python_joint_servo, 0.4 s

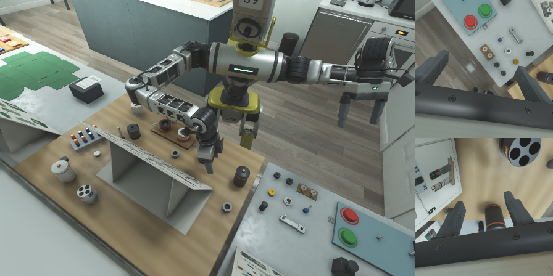R joints 84 30 -80 98 90 -85 -18, 448 -55 97, 1 22 -98, -100 9 1, 65. L joints 134 85 -89 127 -85 110 -121, 337 373 303, 45 16 -88, 34 -94 0, 110. Torso joints 379. Base. Camera 863 -47 704, -66 -6 -75, -17 98 7
right.servo_j([1.458, 0.532, -1.401, 1.713, 1.564, -1.485, -0.310])
right.gripper.move(0.065)
left.servo_j([2.343, 1.481, -1.557, 2.215, -1.486, 1.912, -2.106])
left.gripper.move(0.110)
torso.move(0.379)
base.move(0.000, 0.000, 0.000)

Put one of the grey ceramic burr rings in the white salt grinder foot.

right.servo_j([1.493, 0.208, -1.454, 1.201, 1.517, -1.453, -0.313])
left.servo_j([2.343, 1.481, -1.558, 2.215, -1.486, 1.911, -2.107])
